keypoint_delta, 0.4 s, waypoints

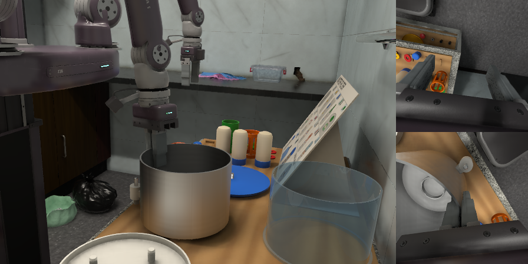R -78 263 705, 7 100 -6, -71 9 70, 7. L -21 159 1267, 0 100 0, 30 0 95, 94. Base. Camera 375, 1 27 96, 100 -4 0

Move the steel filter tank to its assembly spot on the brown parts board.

R504500499509498491488500512 L501500500500501500500501500 B500500500
